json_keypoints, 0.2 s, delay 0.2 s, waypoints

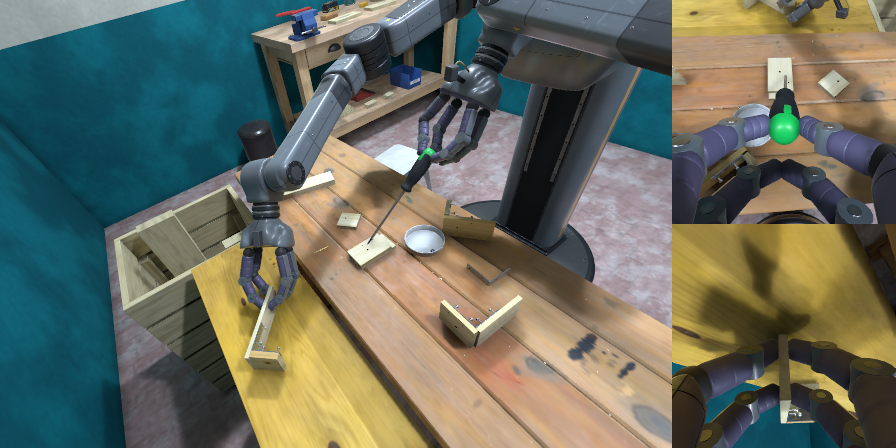R 917 -31 749, 42 50 -76, -76 65 0, 1, tips 22 -10 175, 22 10 175, -22 10 175, -22 -11 175. L 481 18 928, 61 -5 -79, -8 -100 0, 20, tips 22 19 175, 22 -19 175, -22 -8 175, -22 5 175. Camera 931 412 1304, -31 -66 -68, -82 55 -17
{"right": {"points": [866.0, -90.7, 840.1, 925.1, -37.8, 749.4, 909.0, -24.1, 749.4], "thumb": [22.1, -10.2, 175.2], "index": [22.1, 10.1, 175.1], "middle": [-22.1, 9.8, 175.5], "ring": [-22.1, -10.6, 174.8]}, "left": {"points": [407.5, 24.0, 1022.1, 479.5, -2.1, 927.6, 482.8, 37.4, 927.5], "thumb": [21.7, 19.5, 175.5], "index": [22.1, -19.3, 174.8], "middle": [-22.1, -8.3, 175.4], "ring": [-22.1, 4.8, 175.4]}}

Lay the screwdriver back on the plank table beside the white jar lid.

{"right": {"points": [865.6, -91.0, 841.0, 924.3, -37.6, 750.5, 909.1, -24.6, 750.5], "thumb": [22.3, 13.2, 163.0], "index": [23.1, -28.6, 149.2], "middle": [-21.1, -20.8, 158.8], "ring": [-22.1, 28.2, 149.5]}, "left": {"points": [359.9, 22.7, 941.4, 432.6, 4.0, 846.9, 434.6, 28.8, 846.9], "thumb": [21.8, 10.1, 172.0], "index": [26.1, -6.9, 170.4], "middle": [-22.1, 6.6, 168.4], "ring": [-22.1, -10.1, 168.0]}}
